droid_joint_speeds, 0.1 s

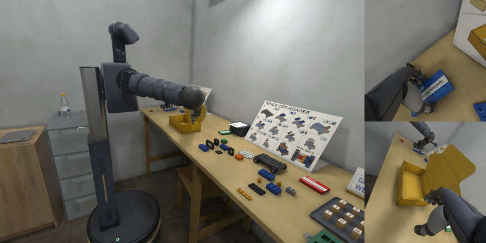R joints 79 61 -91 117 84 -41 -6, 476 -144 126, 4 8 -100, 49 87 9, 70, tips 15 4 125, 21 89 126, 4 89 125, -13 90 122, -28 91 108. L joints 57 41 -49 46 23 -87 93, 609 569 26, 0 0 -100, 5 -100 0, 57, tips 15 -4 125, 21 -75 126, 4 -77 125, -13 -75 122, -28 -67 109. Torso joints 768. Base. Camera -93 -1082 477, 44 84 -32, 89 -45 3

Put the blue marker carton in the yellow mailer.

[0.00, -0.01, 0.00, -0.02, 0.01, 0.00, -0.01, 0.27, 0.000, 0.000, 0.000, 0.000, 0.000, 0.000, 0.000, 0.000, 0.000, 0.000, 0.000, 0.000, 0.000, 0.000, 0.000, 0.15, 0.11, 0.07, 0.26, 0.01, -0.32, -0.11, 0.60, 0.004, -0.032, -0.005, 0.001, 0.022, -0.003, 0.000, 0.010, -0.005, 0.000, 0.000, 0.000, 0.000, 0.000, 0.000, 0.000, 0.000, 0.000, 0.00]
